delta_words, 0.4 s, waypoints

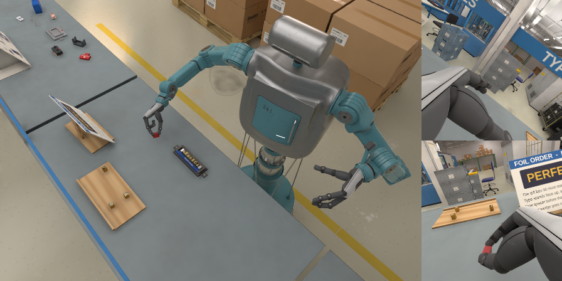R -217 1169 942, 23 61 -76, -96 0 -29, 6, tips 15 32 124, 16 60 125, 6 45 65. L 362 867 506, -95 25 21, 20 -8 98, 96, tips 15 12 123, 21 -106 124, 4 -106 125. Base. Camera 1251, 3 79 61, 100 -3 0

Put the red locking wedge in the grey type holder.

R right 95 down 3 near 40 tipnear 3 ccw 22 tipright 1 close 6t501507498i501493498m500500500 L right 0 B500500500
